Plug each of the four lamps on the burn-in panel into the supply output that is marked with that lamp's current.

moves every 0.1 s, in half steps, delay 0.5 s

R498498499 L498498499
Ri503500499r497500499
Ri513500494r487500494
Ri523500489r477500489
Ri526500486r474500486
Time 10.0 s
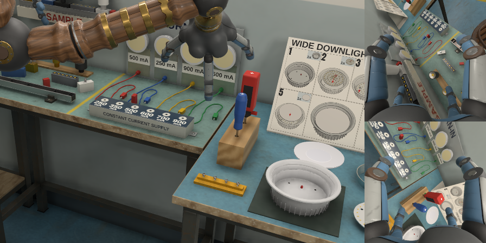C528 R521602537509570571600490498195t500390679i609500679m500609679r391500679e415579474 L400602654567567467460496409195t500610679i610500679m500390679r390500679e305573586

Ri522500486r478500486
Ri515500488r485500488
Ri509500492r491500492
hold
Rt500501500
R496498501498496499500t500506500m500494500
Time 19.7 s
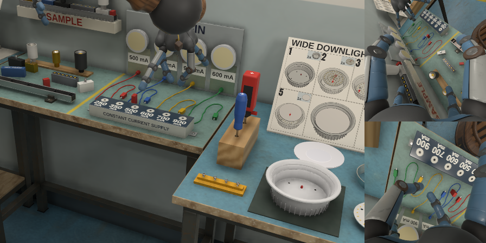C528 R504642591501600496422503562019t500481679i646500658m500519678r354500657e498557490 L401602654567567467460496409195t500610679i610500679m500390679r390500679e304602599

R500500500
hold
hold
R499498498500500500500
hold
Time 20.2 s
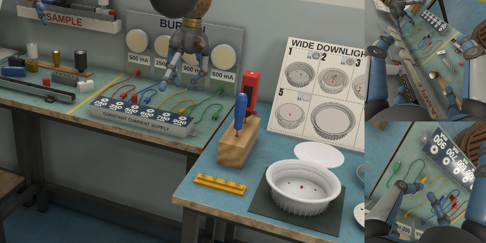C528 R509647594493599488411500546019t500481679i646500658m500519678r354500657e497554502 L401602654567567467460496409195t500610679i610500679m500390679r390500679e304602598

R498498499
hold
R497502497e500494508
R499516496
R499532496
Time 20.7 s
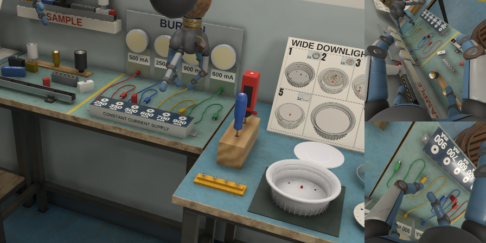C528 R509647594494599488411500546019t500481679i646500658m500519678r354500657e497554502 L400602654567567467460496409195t500610679i610500679m500390679r390500679e304602598

R497544497
R496550495
R494552495
R494552495
R499544498501498498500
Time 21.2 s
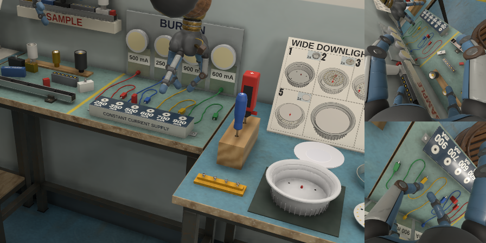C528 R509649594494599488411500546019t500481679i646500658m500519678r354500657e497554502 L400602654567567467460496409195t500610679i610500679m500390679r390500679e304602598

R499536498
R498524499502500499500
R498512499
R499504498
hold
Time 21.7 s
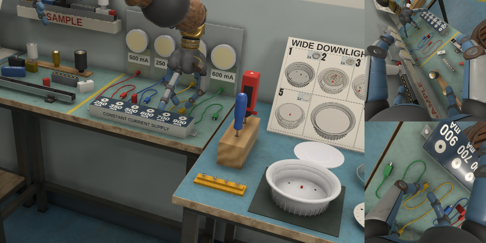C528 R508664593493599488411500546019t500481679i646500658m500519678r354500657e492560504 L401602654567567467460496409195t500610679i610500679m500390679r390500679e304602598

Rt500499501
Rt500502501m500498501
Rt500504501m500496501
Rt500505500
Rt500506500m500494500
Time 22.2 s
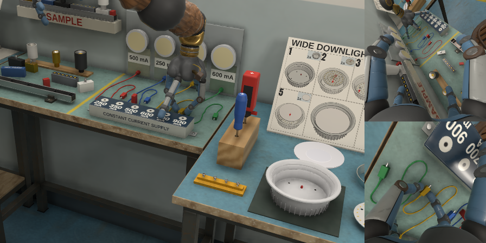C528 R509669593494599489411500546019t500481678i646500658m500519678r354500657e490563506 L400602654567567467460496409195t500610679i610500679m500390679r390500679e304602598

Rt500502499m500498499
Rt500504497i498500502m499494496r502500502
Rt500507495i493500506m499489493r507500506
Rt500509495i492500506m499487493r508500506
Rt500508496i492500506r508500506
Ri492500506m500488494r508500506
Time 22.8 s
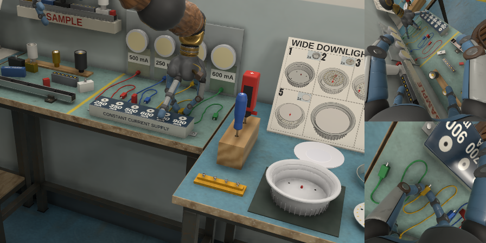C528 R508668594494599489411500546012t500485680i646500658m501517680r354500657e490563506 L400602654567567467460496409195t500610679i610500679m500390679r390500679e304602599

Ri492500506r508500506
hold
Rr508500505
R497500497e501496504
R495482491505500496500i492500506r508500505e513492480
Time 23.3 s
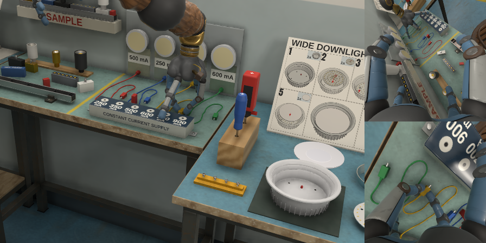C528 R509668594494599488411500546010t500486679i641500661m500516679r362500664e490563506 L400602654567567467460496409195t500610679i610500679m500390679r390500679e304602599

R493458483511498495500r508500505
R492436473519496492500i492500505r508500505
R491426463522496489500i492500505r508500505
R497432447522496489500i492500505r509500505e529480392
R501448431522494491500i492500505r509500504e521480379
R501464416521494494500i491500505e503494368
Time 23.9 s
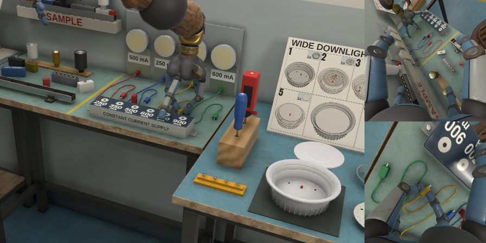C528 R508667593495599490411500546010t500486679i638500664m500515679r369500668e492562503 L400602654567567467460495409195t500610679i610500679m500390679r390500679e304602599

R497478405519494494500i491500504e488502368
R492490402510494497500i492500504e483500386
R484502403498496501500m500489494
R480516416489496505500
R480530433481496508500m500488493
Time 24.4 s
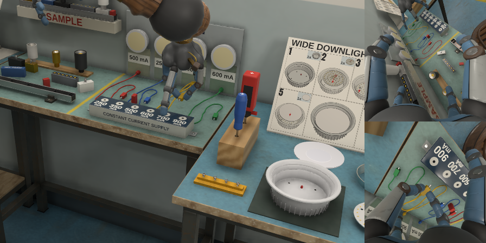C528 R508649580506599512409501541010t500486679i625500672m500515679r382500676e498559465 L400602654567567467460496409195t500610679i610500679m500390679r390500679e304602598

R488540458478498509500
R496544485479500508500
R498534499483500507500m500489494
R498520501488500503500t500506497m500491496
R498512499t500505497i502500499m500492496r499500500
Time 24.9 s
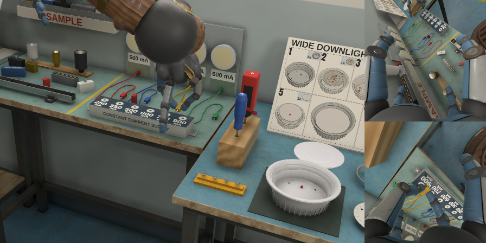C528 R505649557507598516407500537010t500486679i616500677m500515679r384500676e494558443 L401601654567567467460496409195t500610679i610500679m500390679r390500679e304602599

R497512497t500504498i504500498m500495497r496500499
R497512497i507500497m499493497r494500497
R498512501i507500496m499494497r494501497
R499510502i507500496r494501497
R499508502i505500497r495500497
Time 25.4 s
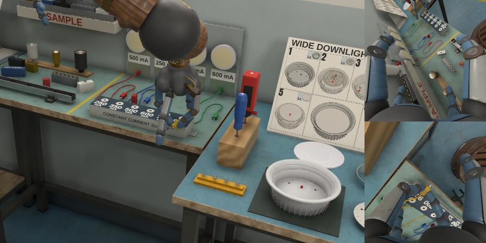C528 R503659551500600501407500537010t500486679i616500677m500515679r384500676e496559450 L401602654567567467460496409195t500610679i610500679m500390679r390500679e304602599

R499506502500500500500i504500498r496500498
R499504502
R499502502
hold
hold
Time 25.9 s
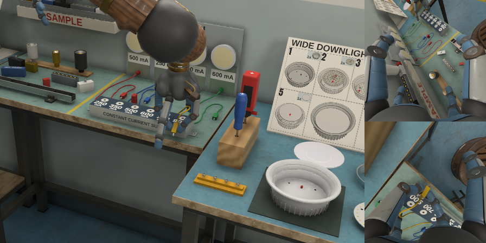C528 R503662551500600500407500537011t500485679i623500673m500516679r376500673e495561451 L401602654567567467460496409195t500610679i610500679m500390679r390500679e304602599

Ri501500499
Ri502500499m500493496r499500499
R496488493504500499500t500509495i501500500m500487493
R494474485510500497500t500513492i497500502m500481488r503500502
R494458485517500493500t500514492i492500504m500480488r507500504
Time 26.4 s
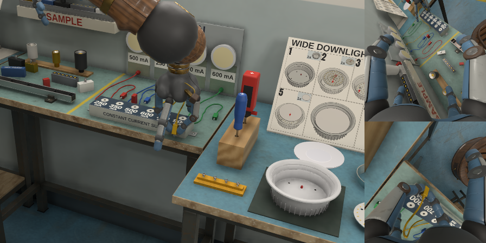C528 R503663551500600500407500537011t500485679i627500671m500516679r372500671e495561452 L401602654567567467460496409195t500610679i610500679m500390679r390500679e304602599

R496448493524500491500t500515492i493500504m500478487r509500505
R500454506528500490500i492500504
R506468519528500490500t500517489i494500503m499475483r505500502
R514488540528500490500t500520487m499470480r504500502
R518504555528500490500t500522484i497500501m499467476
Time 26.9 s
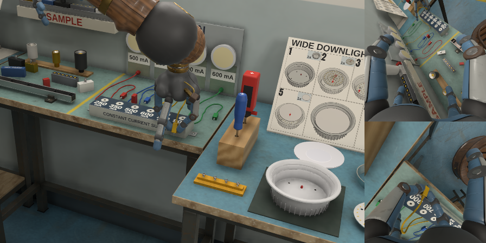C528 R503661550501600504407500537009t500486678i628500671m500515678r372500671e494561447 L401602654567567467460495409195t500610679i610500679m500390679r390500679e304602599

R517510551522500491500t500525482m500463472r502500501
R513508538519500492500t500527481m500460469
R506504519511500495500
R499500504
hold
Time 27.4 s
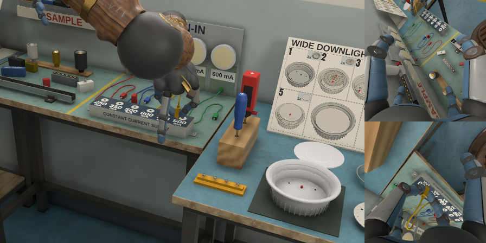C528 R505651555511595528407500537008t500487678i618500676m500515678r382500676e488562433 L401602654567567467460496409195t500610679i610500679m500390679r390500679e304602599

hold
hold
hold
hold
R500502500502500499500
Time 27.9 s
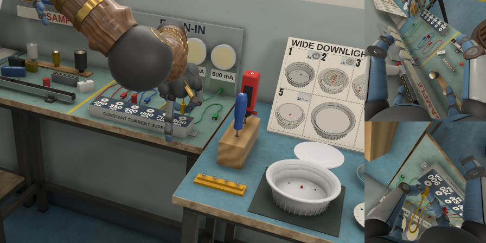C528 R508653564516590540407500536008t500487678i616500677m500515678r384500677e485568434 L401602654567567467460496409195t500610679i610500679m500390679r390500679e304602599

R500508500504500501500
R500510500
R500508500
R498508499
R498506499
R498506499
R499508498m502460469
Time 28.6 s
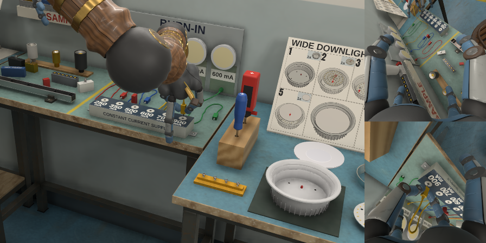C528 R509654564516589542407499537008t500487678i616500677m500515678r384500677e484568434 L401602654567567467460496409195t500610679i610500679m500390679r390500679e304602599

R499512498
R499514498
R499516498
R500518500
R500522500
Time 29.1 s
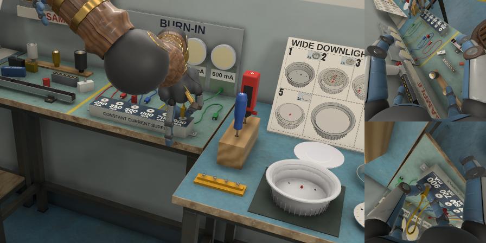C528 R508656564515589542407499536008t500487678i616500677m499515678r384500677e483569434 L401602654567567467460496409195t500610679i610500679m500390679r390500679e304602599

R499520498
R499524498t500527481m502461469
R501528498
R499500498
hold
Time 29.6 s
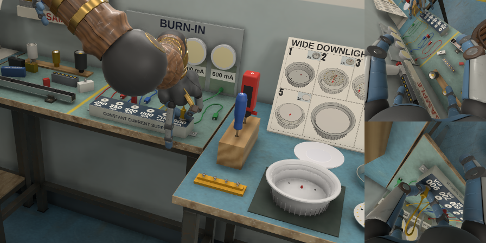C528 R508658564515589543407499536008t500487678i616500677m498515678r384500677e483570434 L400602654567567467460496409195t500610679i610500679m500390679r390500679e304602599

R500502500
hold
hold
hold
R498498499
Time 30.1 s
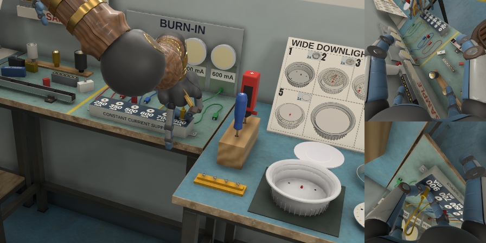C528 R508658564516589543407499536008t500488678i616500677m498515678r384500677e483570434 L400602654567567467460496409195t500610679i610500679m500390679r390500679e304602599

hold
hold
hold
R499500498498500501500t500518488m500473482
R499502498495500504500t500504498m500493497
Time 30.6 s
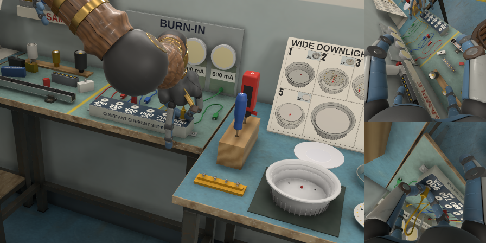C528 R509658564515589542407499536008t500488678i616500677m499515678r384500677e483570434 L400602654567567467460496409195t500610679i610500679m500390679r390500679e304602599

R499502498493500504500t500499500m500501500
R500502500492500502500t500499500
R500500500494500502500t500498499m501501499
R500498500494500502500t500497500m501501499
R500498500494500502500t500497500m501501499
R498490499494500502500
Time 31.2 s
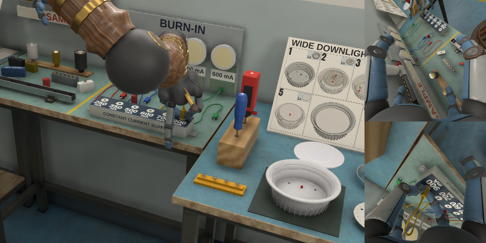C528 R508658564514590541407498536009t500487678i616500677m498515678r384500677e484569435 L400602654567567467460496409195t500610679i610500679m500390679r390500679e304602599

R497472497
R496450495
R496426493498500501500
R498410494t500499500i506500498r495500497
R507414504496500501500i518500491m500500501r484500491
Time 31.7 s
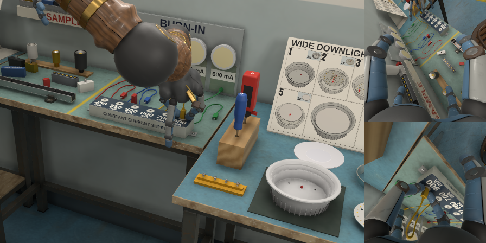C528 R509658564512593535407498537015t500484678i616500677m498519678r384500677e487567439 L401602654567567467460496409195t500610679i610500679m500390679r390500679e304602599

R521430515494500502500t500498501i520500488m501500501r483500491
R538450531492500502500i520500487r484500490
R553470545490500503500i513500490m501500500r486500490
R566486556488498503500i509500492r488500490
R571498558488498503500i505500496r491500493
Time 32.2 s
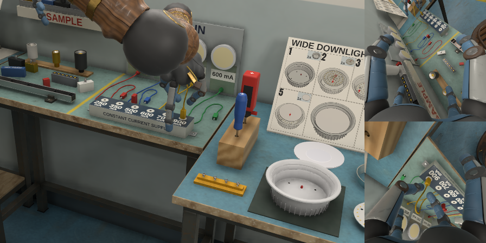C528 R509643563512593533407499537017t500483678i617500676m499519678r383500677e491560437 L401602654567567467460496409195t500610679i610500679m500390679r390500679e304602599

R566506556487498504500i504500497r495500496
R554514549483498505500
R539524541479498506500r499500499
R528534531475498507500
R517542522473498508500
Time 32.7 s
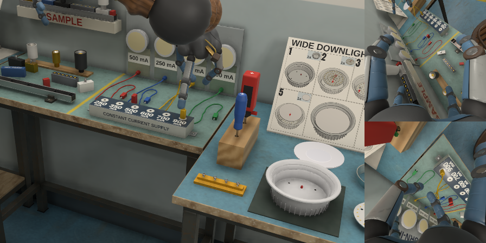C528 R521631572509596525407499536019t500481679i642500661m500519679r360500662e501550451 L401602654567567467460496409195t500610679i610500679m500390679r390500679e304602599

R507546517471498508500
R501540510474498505500
R498526507482498503500
R498512501
hold
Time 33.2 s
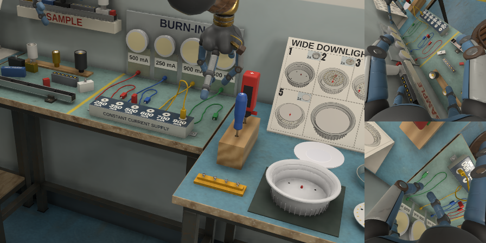C528 R535638584501600507406499534019t500481679i646500657m500519679r354500658e505545481 L401602654567567467460496409195t500610679i610500679m500390679r390500679e304602599

hold
hold
hold
R498498501
hold
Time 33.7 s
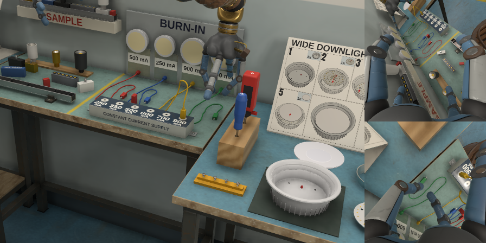C528 R536647587495599488406499533019t500481679i646500658m500519679r354500657e501546503 L401602654567567467460495409195t500610679i610500679m500390679r390500679e304602598

hold
hold
hold
R498520499500498500500e492504523
R496544501500496500500
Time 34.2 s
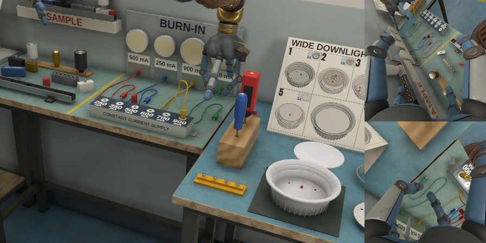C528 R536647587495599488406499533019t500481679i646500658m500519679r354500657e501546503 L401602654567567467460496409195t500610679i610500679m500390679r390500679e304602599

R494558502499494498500
R496562501499494498500
R496560499
R496554499499498498500
R495538497
R498520499
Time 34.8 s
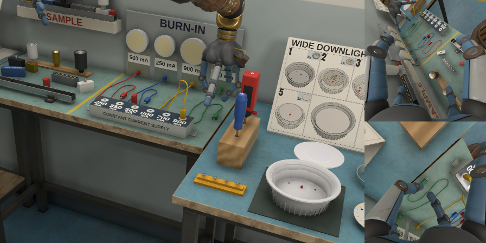C528 R536654587495599488405499531019t500481679i646500658m500519679r354500657e499547505 L401602654567567467460496409195t500610679i610500679m500390679r390500679e304603599

hold
Rt500499500
hold
R499500496t500502500m500498500
Rt500504500m500496500
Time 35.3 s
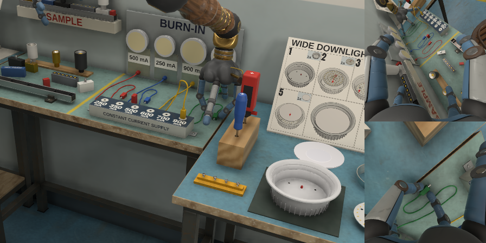C528 R536668587496599487404500528019t500481679i646500658m500519679r354500657e493554513 L401602654567567467460496409195t500610679i610500679m500390679r390500679e304603599

hold
Rt500504500m500496500
Rt500501500m500499500
Rt500503498i498500501m500495497r502500502
Rt500506496i495500505m500490494r506500505
Rt500507495i491500508m500489493r508500506
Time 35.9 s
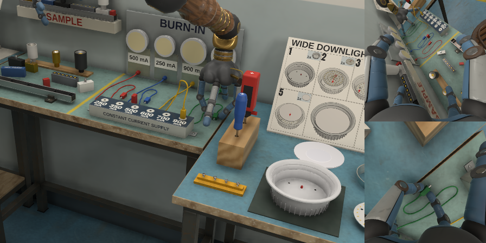C528 R536668587496599487404500528016t500482679i646500658m500518679r354500657e492555513 L400602654567567467460496409195t500610679i610500679m500390679r390500679e304603599

Rt500507496i491500507m500490494r508500506
Ri492500506r508500506
Ri492500506r508500506
Ri493500505r508500506
hold
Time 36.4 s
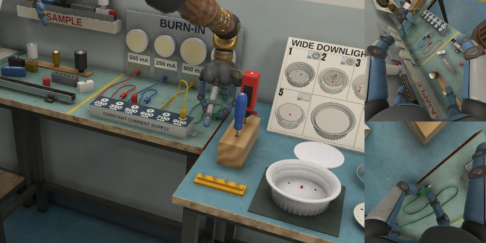C528 R536669587497599487404500528010t500485678i640500663m500515678r359500661e492555513 L401602654567567467460496409195t500610679i610500679m500390679r390500679e304603599

R497496497500500500500i498500501r508500505
R496476495504500499500e514488483
R496452493510502497500m500491495r508500505e530480454
R498426492515502496500i497500501r508500505e536476425
R495410491520502496500i496500502r508500505e537474412
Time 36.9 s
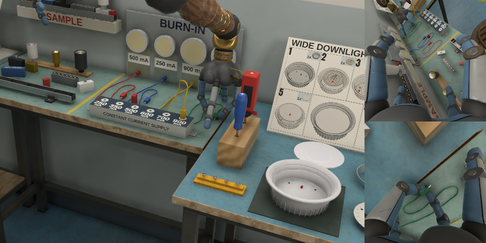C528 R536669588497599488404500528010t500485678i630500671m500515677r363500664e493555512 L400602654567567467460496409195t500610679i610500679m500390679r390500679e304603599

R495402489524502495500i495500503r508500504e534472409
R495398489524502495500i494500503r508500504
R486406489524502495500r507500504
R474418489522504496500
R450442485515504496500i497500501
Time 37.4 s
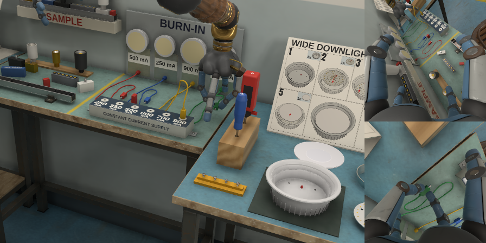C528 R536657587500600497404501529010t500485678i627500672m500515677r374500671e499551499 L401602654567567467460496409195t500610679i610500679m500390679r390500679e304603598

R428464482512502497500i497500501e496506445
R411482480510502499500e492512450
R402490479508504500500i498500501
R397496476508504498500
R397496476508502498500
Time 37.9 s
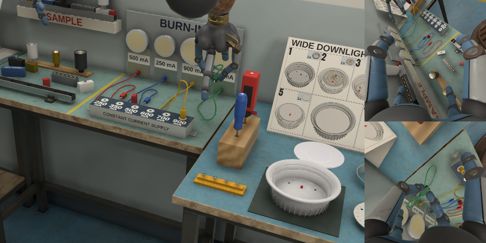C528 R531632584507598518405501532010t500485678i619500676m500515677r383500677e505545472 L401602654567567467460496409195t500610679i610500679m500390679r390500679e304603599

R400500473504502501500
R408506464
R418514453496502501500
R429522442492502502500
R440538445487500506500
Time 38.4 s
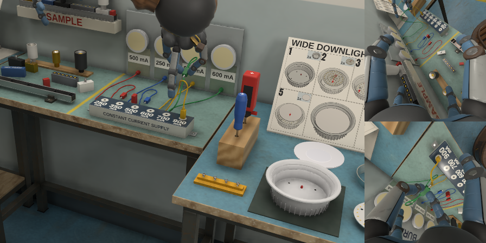C528 R506629579511596527406501535010t500485678i616500677m500515677r384500677e502550457 L401602654567567467460496409195t500610679i610500679m500390679r390500679e304602599

R455554453483498507500
R473572472478498509500t500506497m500492496
R488586489474500512500t500505498m500493497
R495580497476500511500t500506497m500492496
R498564501481500508500m500490495
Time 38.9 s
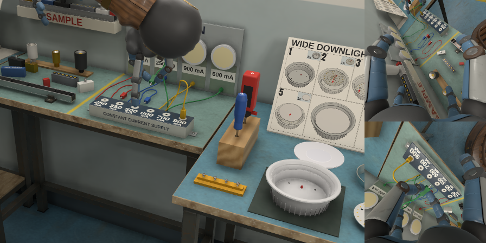C528 R483633566511596525407501537010t500485678i616500677m500515677r384500677e496557448 L401602654567567467460496409195t500610679i610500679m500390679r390500679e304602599

R500542500487500504500t500507496
R498524499492500502500
R497514497t500506497m500491495
R497512497t500503498m500495497
R499512496t500502499i505500498m500496498r495500497
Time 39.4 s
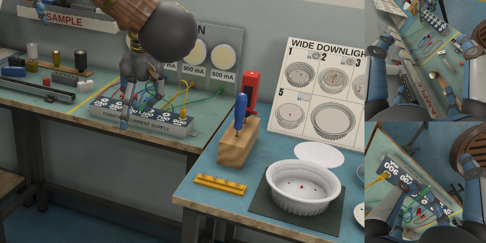C528 R478654561502600505407500537010t500485678i616500677m500515678r384500677e495562455 L401602654567567467460496409195t500610679i610500679m500390679r390500679e304602599

R500512500i508500496r492500496
R501510502i509500495r491500495
R501508502i507500496m499496498r493500496
R499506502
R499504502i503500498r497500498
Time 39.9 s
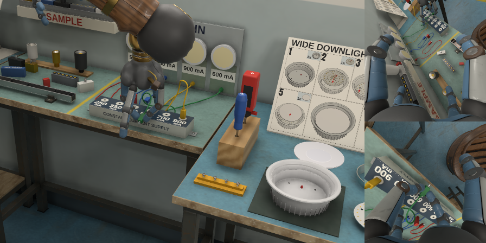C528 R478660560500600500407500537011t500485678i616500677m501515678r384500677e494565460 L400602654567567467460496409195t500610679i610500679m500390679r390500679e304602599

hold
hold
hold
R498486492503500497500t500504498i502500499m500494497r498500499
R494472487509500495500t500508495i501500500m500488493r499500500
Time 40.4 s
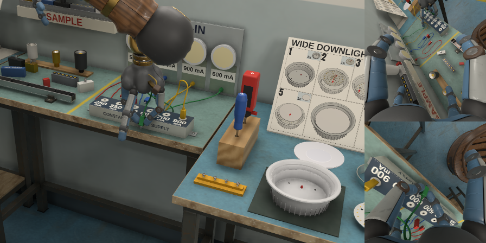C528 R478663561500600500407500537011t500484678i626500672m500515678r374500672e494566461 L401602654567567467460496409195t500610679i610500679m500390679r390500679e304602599

R494456487517500493500t500513493i496500502m500482489r504500502
R495448491524500491500i492500504r508500504
R501456504528500490500i492500504r509500505
R506472521528500490500t500514491i493500504m500478486r507500504
R514492542528500490500t500514492i494500503m500479487r506500503
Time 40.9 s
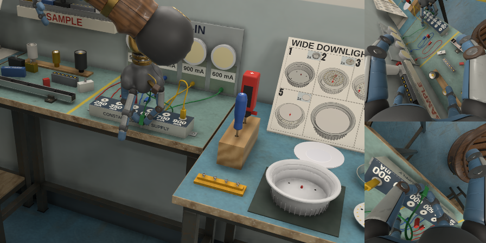C528 R478661560501600502407501537011t500484678i628500670m500515678r372500670e494566460 L401602654567567467460496409195t500610679i610500679m500390679r390500679e304602599

R520506555528500490500t500514491m500478486
R519510551522500491500t500513493i497500502m500480488r503500501
R513506536517500493500t500515491m500476485
R506502519511500495500t500518488m500472481
Rt500521486i499500500m500469478
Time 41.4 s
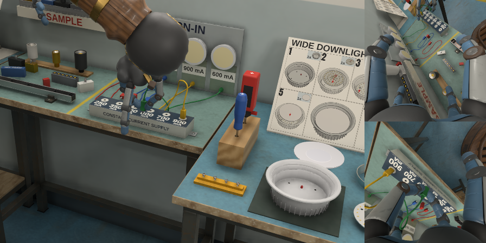C528 R480651565511595528407500537009t500486678i619500676m500515677r382500676e490566444 L400602654567567467460496409195t500610679i610500679m500390679r390500679e304602599

Rm500471479
Rt500515491i498500501m499478486r503500502
Rt500511494i498500501m499483490r503500501
Ri499500500r501500501
hold
